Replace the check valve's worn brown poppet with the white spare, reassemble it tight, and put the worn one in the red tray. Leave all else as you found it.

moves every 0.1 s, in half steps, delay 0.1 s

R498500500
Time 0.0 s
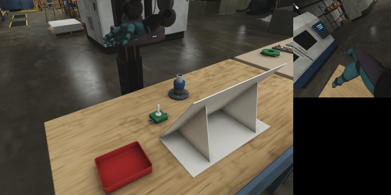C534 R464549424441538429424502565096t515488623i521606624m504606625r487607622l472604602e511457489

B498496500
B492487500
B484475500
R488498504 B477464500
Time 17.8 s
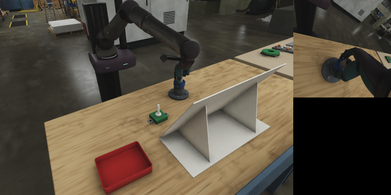C534 R535610444500600500502500600050t526515624i525579626m507582626r490543556l478542551e477529472

R500498502500550500500t493490500i499508500m499509500r500499502l500500503
R496496503500590500500t490491499i499508499m500505499r500498506l501498505
R494496501500618498500t492496500i499504500m500500499r500498504l501497504e442420531
R494496501500630498500i499500500r500498506l501498504
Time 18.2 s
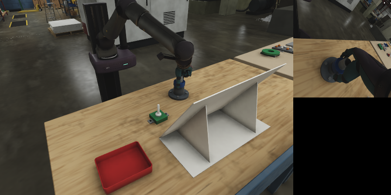C534 R536610444500600499534501594068t518506624i524588625m506589625r490542559l478541555e474524472

R496498501502634498500t498502500i500498500m500498500r500499505l500500503
R496498501502634500500
R496498499502634500500l500500502e468430578
R496496499500634500500r500500501
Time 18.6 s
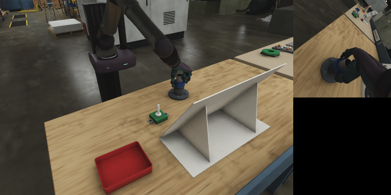C534 R536610444500600500590500543064t515507624i524586625m506586625r490540565l478540558e465510481

R496498501498634498500
R494498501498630498500
R494498501498616498500
R498496500500600498500
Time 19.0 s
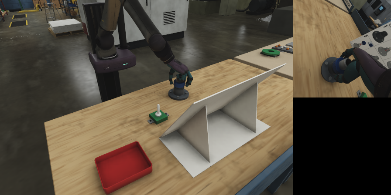C534 R536610444499600500595501468064t515508624i524586625m506586625r490540566l479539559e463501496

R500496502500588498500e578512623
R500496502498584500500e595530637
R500496502498584500500
R500496502498586500500
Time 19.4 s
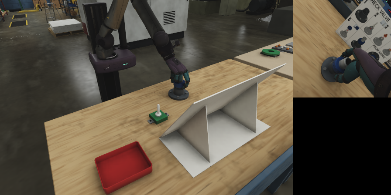C534 R535611444500600501565501424064t515508624i524586625m506586625r490540566l479539559e474501515

R502494500498596500500
R502490502496610501500
R505488503496622501500
R505490505496628503500
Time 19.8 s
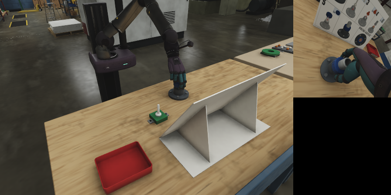C534 R535611444501600502513502401064t515508624i524586625m506586625r490540566l479539559e494519541

R503494504498632502500
R500498502498634502500
R498500502498634502500
R496500503501634504500t500504500i500497500m500498500
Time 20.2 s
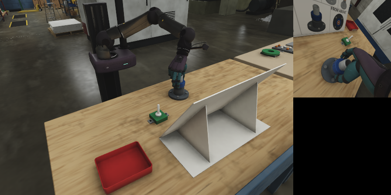C534 R536610444502600500440501420064t515508624i524586625m506586625r490540566l479539559e508546548

R496500503501602504500t500513500i500487500m500488500
R496500503503560504500t500513500
R497500505502522502500t500499500i500489500m500488500
Rt501504500i499501500m500500499
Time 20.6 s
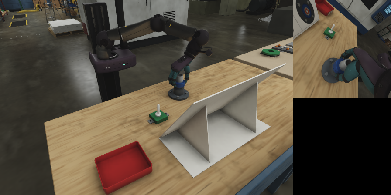C534 R536610443501600499408500462052t515512624i524578626m506580626r490540566l479539559e513554533

R497498507500498500500t501511499i499499499m500498498r500500498l500500498
R499498506500496500500t501519498i499498499m500497498r500500497l501500497
R499498504500466502500t500516498i499495499e495498535
R496498503500426502500t500515498i499492499m499492499r500500497l501501497
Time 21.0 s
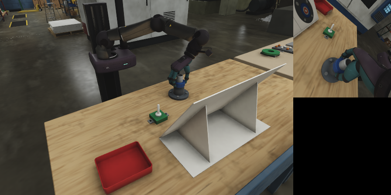C534 R536610444501600499408501461052t516514624i524580625m507581625r491540563l479539557e513554533

R496498503500390502500r500500497e473460597
R496498503500372500500m500492499l500500498
R496498503498366500500t499515499r499500497l500500498
R494498503498366500500
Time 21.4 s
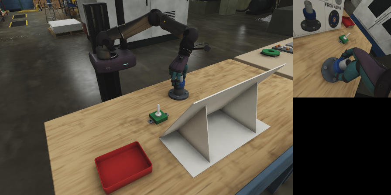C534 R536610444501600501447502415051t517514624i523579625m506580625r491540560l479540554e509548545

R494498501496368501500t498515498r500501497l500501498
R494500501496370501500
R494500501496380501500
R494500501496392501500m500494499r499501499l500501499e379360351
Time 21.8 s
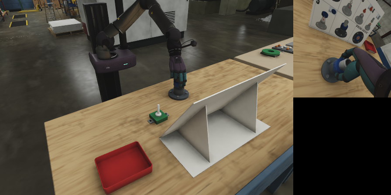C534 R536610444501600502520501402051t517513625i524579625m506580625r490541557l479541552e496523545

R494500501496404501500e383396346
R494498501498410500500e389428351
R496498501498412500500t496515498r500502499l500500499e401454362
R496498499498412498500e415476374
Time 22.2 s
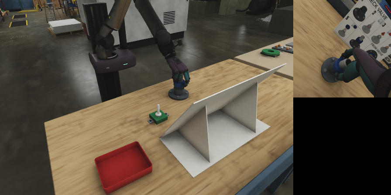C534 R536610444499600501569501428051t517514624i524579625m506580625r490542557l478542551e477503520

R496498499498406498500
R496498499500392498500
R497496496500378498500
R497496496502368498500
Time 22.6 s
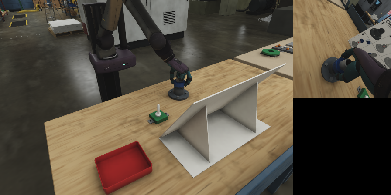C534 R536610445499600500597501476051t515514624i524579625m506580625r490543556l478542551e465500500

R497496496502364498500
R497498496502364498500
R497498496502366498500
R497498496500366498500i500494500
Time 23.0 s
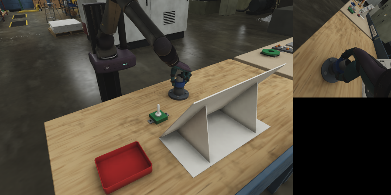C534 R536610445499600500586501552051t515513624i524579625m507580625r490543556l478542551e464508484

R497498496500366498500e558588442
R498498498500366500500
R498498498502386500500
R500498498502426502500
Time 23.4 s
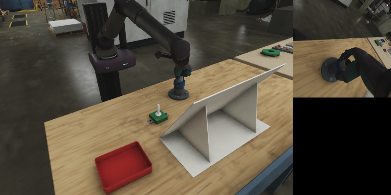C534 R536609444500600499525501597051t516514624i525579625m507580625r490543556l478542551e472522474

hold
R500498500500488500500
hold
hold
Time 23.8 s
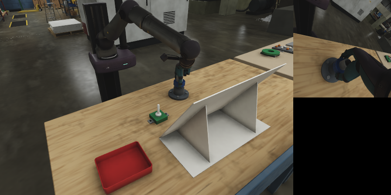C534 R536609444500600500503500600051t515514624i525579626m507581625r490543556l478542551e477528472

Rt498512499i499494500
Rt499504500i500498500m500498500
R500500500500502500500t500499500i500501500m500501500
R500500500500510500500t500497500i500503500m500503500
R498500500500546498500t499495500i500505500m500505500
R496498503500586498500t499494500i499506500m500506500r500499502l500499501
R494496501500616498500t499496500m500503500r500498506l501498505e444422533
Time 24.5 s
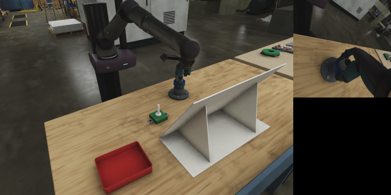C534 R536610444500600500511500599058t516511625i525583626m507584626r490543556l478542551e476527472

R496496501500628500500i499502500r500498504l501499504
R498498500500632500500r500497504l501499506
R496498501500634500500i500499500r500498504
R494498499500634498500l500499504
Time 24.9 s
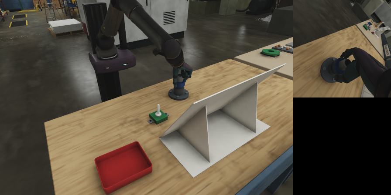C534 R536610444500600500573500569065t515507625i524587626m507587626r490541561l479540555e467514478

R494496499500634498500l500500502
R496498501500632498500r500500502e495448594
R496498501498630500500r500501501
R496498503498618500500r500501501
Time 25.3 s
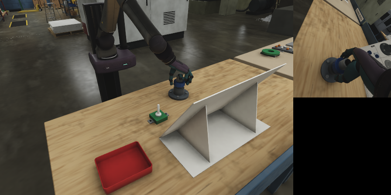C534 R536610444500600501600500497065t515507625i524586626m507587626r490539565l478539559e462503492

R498496502498602498500r500501501
R500496500498592498500e574510620
R500496500498586498500
R500498502498584500500e606554647
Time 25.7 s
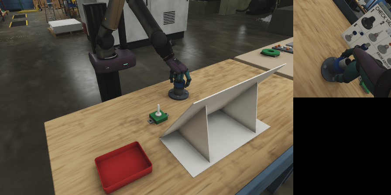C534 R535610444500600501578501437065t515507625i524586626m507587626r490540566l478539559e470500510

R500496502498586500500
R502494500498596500500
R502490500496610501500
R505488503496620503500
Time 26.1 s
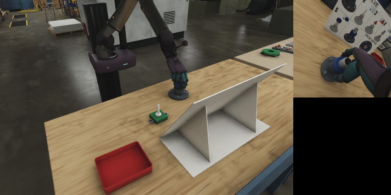C534 R535611444501600502536502407065t515507625i524586626m507587626r490540566l478539559e488512535

R505490505496628503500
R503494504498632502500
R501498504498634502500
R498500502501634504500
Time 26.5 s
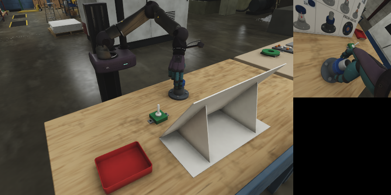C534 R536609444502600501466501406065t515507625i524586626m507587626r490540566l478539559e505540549

R496500503501632504500t500502500i500499500m499498500
R494500503501602504500t500511500i500489500m499488500
Rt500511500m500488500
Rt500511500i500489500m500488500
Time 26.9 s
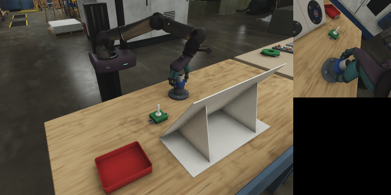C534 R536610443502600499411501454059t515510625i524583626m506584626r490540566l478539559e512553535

R497498505502504502500t501503499i499501499m500499499
R499498504t501509499i499499499m500497498r500500498l501500498
R499498504502496500500t501515498i499496499m500495497r500500497e502508502
R498498502500466500500m500494498l501500497
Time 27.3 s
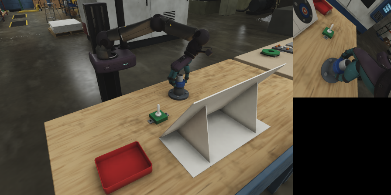C534 R536610444500600500407500463053t515512624i524579625m506580626r490540566l479539559e513553532

R498498502500424500500t500515498i499492499m499491498r500500497
R496496503498390500500r500500497l500500498
R496496503498374500500l500500498e460434595
R496496503498368502500r500500497l500500498
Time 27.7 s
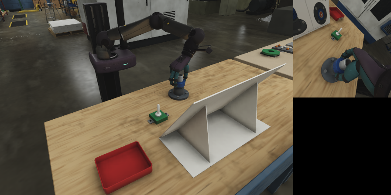C534 R536610444501600500425501434051t516513624i524579625m506580625r490540562l479540556e511550541

R496496503498366502500
R496498501498368500500t499515498r500501497l500501498
R494500501498370500500
R494500501498380498500
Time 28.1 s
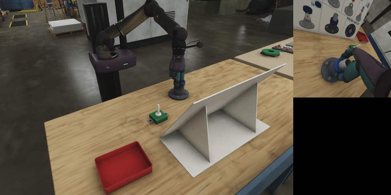C534 R536610444500600501493501400051t516513624i523579625m506579625r490540559l479540554e501531549

R494498503498394498500t497515498r500501498l500501498
R496498503498404498500e378394345
R496496503498410498500e390428353
R496496501498412498500t496515498r499501499e404456365
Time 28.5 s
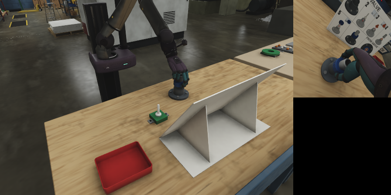C534 R536610444500600501554501416051t517513624i524579625m506579625r490542557l478541551e481505526

R496496501498414498500
R496496499498406498500
R496496499500392498500
R496496499500378498500
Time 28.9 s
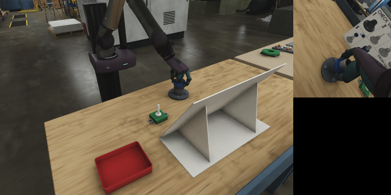C534 R536610445499600500589501454051t515513624i524579625m506580625r490542556l478541551e467500505

R495496497502370498500
R497496496502366498500
R497496496502366498500e524568411
R495496497502366498500
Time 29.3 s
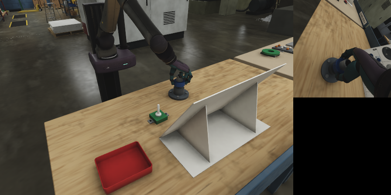C534 R536609445499600499597501524051t515513624i524578625m506579625r490542556l478541551e463505487

R495496497502366500500
R497496496500366500500
R497496496500366500500e566592455
R497496496500386500500
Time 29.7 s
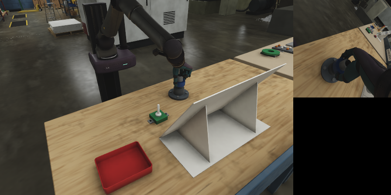C534 R536609444500600499551501586051t515512624i524578625m506579625r490542556l478541551e469518475

R498496498502428502500
R500496498502466502500
hold
hold
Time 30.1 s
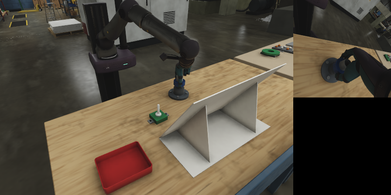C534 R536609444500600500504500600051t515513624i524579625m506579625r490542556l478541551e477528472

hold
Rt497512499i500494500m500494499r500501500
R500496498500502498500t499505500i500498500m500498500
Rt500499500i500501500m500501500r500499500
R498498500500510498500t500497500i499503500m500503500r500499500
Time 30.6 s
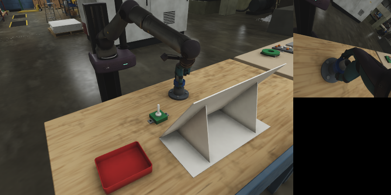C534 R536609444500600500503500600052t515513624i524579625m506580625r490543556l478541551e477528472

R498498500500546500500t500495500i499504500m500504500
R496498501500586500500t499494500i500506500m500506500r500498502l501498502
R496496499500616500500t500497500m500504500r500499506l501498505e444424531
R496496499500630500500r500499505l501498505
